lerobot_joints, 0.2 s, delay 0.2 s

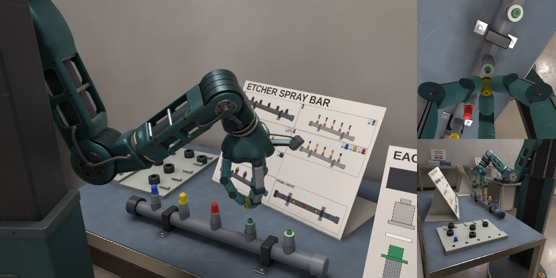R joints 93 10 114 35 -100 133, 121 -369 136, 0 0 -100, -85 53 0, 10, tips 0 -13 152, 11 7 152, -12 7 152. Torso joints 743. Base. Camera -610 -416 556, 92 15 -37, 14 -99 -6
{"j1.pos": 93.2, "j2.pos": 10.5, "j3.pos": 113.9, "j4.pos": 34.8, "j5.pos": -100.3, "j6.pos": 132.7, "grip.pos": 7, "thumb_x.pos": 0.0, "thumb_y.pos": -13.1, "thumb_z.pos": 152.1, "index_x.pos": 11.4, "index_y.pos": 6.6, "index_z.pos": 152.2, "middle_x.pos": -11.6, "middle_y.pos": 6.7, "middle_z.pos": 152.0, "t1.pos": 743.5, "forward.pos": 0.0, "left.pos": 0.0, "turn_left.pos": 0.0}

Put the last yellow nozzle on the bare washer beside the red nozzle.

{"j1.pos": 93.5, "j2.pos": 10.4, "j3.pos": 113.2, "j4.pos": 34.7, "j5.pos": -99.6, "j6.pos": 132.4, "grip.pos": 0, "thumb_x.pos": 0.0, "thumb_y.pos": -5.0, "thumb_z.pos": 148.6, "index_x.pos": 1.1, "index_y.pos": 0.0, "index_z.pos": 146.1, "middle_x.pos": -1.2, "middle_y.pos": 1.0, "middle_z.pos": 146.5, "t1.pos": 743.5, "forward.pos": 0.1, "left.pos": 0.1, "turn_left.pos": 0.0}
